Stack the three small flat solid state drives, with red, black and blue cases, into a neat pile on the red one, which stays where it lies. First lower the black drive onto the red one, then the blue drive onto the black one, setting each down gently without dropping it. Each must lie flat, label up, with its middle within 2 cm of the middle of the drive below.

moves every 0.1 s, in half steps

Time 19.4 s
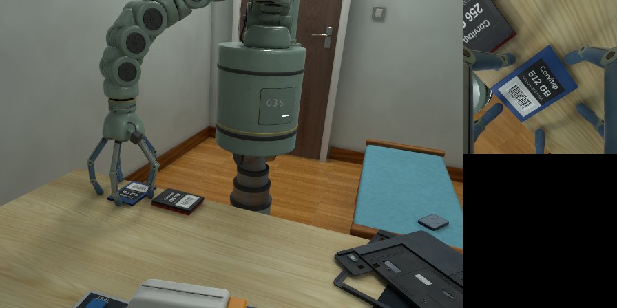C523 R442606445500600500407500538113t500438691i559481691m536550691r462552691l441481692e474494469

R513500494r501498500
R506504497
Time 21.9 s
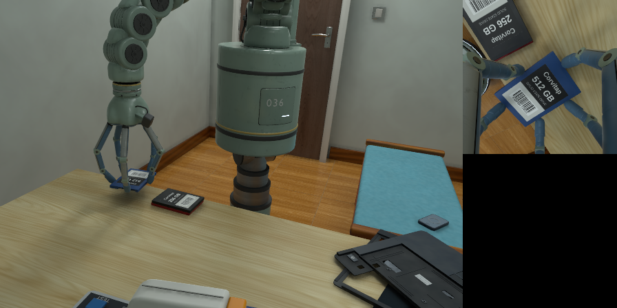C523 R445595443499600500402499518074t500456692i554482691m525535691r474535691l445482691e476484471

R528472491501444498500
R532478488501444498500
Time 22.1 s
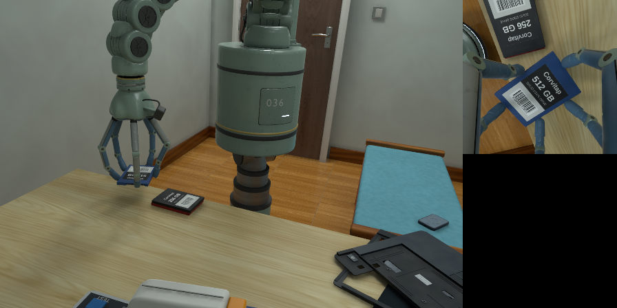C523 R448593442500600500400500503074t500456692i554482691m525535691r474535691l445482691e477480471

R537484487501444498500
R540490486501444498500i494501500m498496500r501497500l506501500
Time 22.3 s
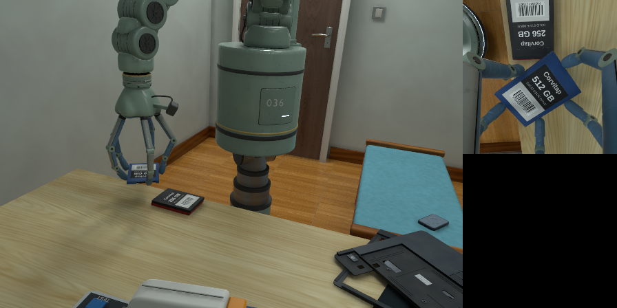C523 R452591440500600500403500477074t500456692i555482691m525535691r474535691l445482691e477477471

R540494486501444498500i494501500m498496500r501497500l506500500
R540498486501444498500i494501500m498495500r501497500l506500500
